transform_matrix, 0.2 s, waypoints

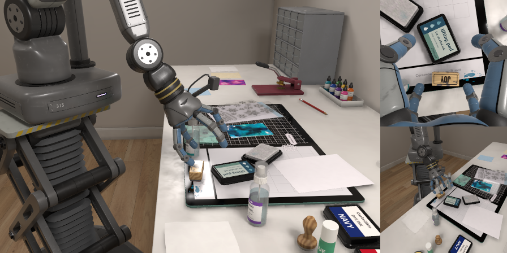R 456 138 87, 45 34 -83, -4 -92 -40, 100, tips 0 -56 123, 56 0 123, 0 57 123, -56 0 123. Camera 889 -380 408, -63 67 -38, 73 68 -1
matrix: 0.894 -0.040 0.446 0.456 -0.211 -0.916 0.340 0.138 0.395 -0.399 -0.828 0.087; gripper: 0.100; thumb: 0.000 -0.056 0.123; index: 0.056 0.000 0.123; middle: 0.000 0.057 0.123; ring: -0.056 0.000 0.123

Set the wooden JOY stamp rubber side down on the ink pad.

matrix: 0.893 -0.045 0.448 0.458 -0.216 -0.916 0.338 0.137 0.395 -0.398 -0.828 0.083; thumb: 0.000 -0.057 0.123; middle: 0.000 0.056 0.123
